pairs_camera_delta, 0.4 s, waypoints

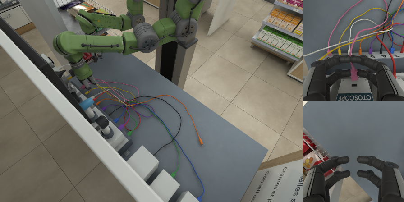R -346 -295 1055, -1 52 86, 21 84 -51, 15, tips 19 -16 130, 18 16 130, -18 16 131, -18 -16 131. L -314 -82 816, -1 51 86, 68 63 -37, 0, tips 19 -2 128, 18 -12 128, -18 -11 129, -18 15 130. Base. Camera 821, 1 -52 -85

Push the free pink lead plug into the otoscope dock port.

R: position x=+0 y=+0 z=+0 rotation rx=+0.0 ry=-0.2 rz=-0.2 grip=-1 thumb thumb_x=+0 thumb_y=+0 thumb_z=+0 index index_x=+0 index_y=+0 index_z=+0 middle middle_x=+0 middle_y=+0 middle_z=+0 ring ring_x=+0 ring_y=-1 ring_z=+0 | L: position x=+0 y=+0 z=-1 rotation rx=-1.7 ry=+2.6 rz=+0.1 thumb thumb_x=+0 thumb_y=-15 thumb_z=-13 index index_x=+0 index_y=+22 index_z=-17 middle middle_x=+0 middle_y=+27 middle_z=-19 ring ring_x=+0 ring_y=-29 ring_z=-21 | base forward=+0 left=+0 turn_left=-0.1
